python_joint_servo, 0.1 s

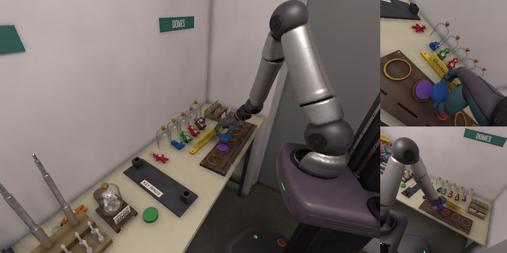R joints 45 37 -13 125 -59 -30 23, 348 -300 937, -3 -12 -99, 97 -23 0, 51, tips 15 13 124, 24 78 125, 6 79 125, -10 42 58, -22 41 52. Torso joints 777. Base. Camera 346 510 1499, 19 -82 -54, -97 -23 0
arm.servo_j([0.777, 0.640, -0.220, 2.187, -1.036, -0.518, 0.393])
arm.gripper.move(0.051)
arm.move_thumb(0.015, 0.013, 0.124)
arm.move_index(0.024, 0.078, 0.125)
arm.move_middle(0.006, 0.079, 0.125)
arm.move_ring(-0.010, 0.042, 0.058)
arm.move_little(-0.022, 0.041, 0.052)
torso.move(0.777)
base.move(0.000, 0.000, 0.000)

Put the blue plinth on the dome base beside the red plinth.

arm.servo_j([0.923, 0.718, -0.241, 2.039, -1.259, -0.552, 0.548])
arm.gripper.move(0.036)
arm.move_thumb(0.016, 0.021, 0.124)
arm.move_index(0.023, 0.075, 0.125)
arm.move_middle(0.006, 0.075, 0.124)
arm.move_ring(-0.011, 0.042, 0.058)
arm.move_little(-0.021, 0.041, 0.053)
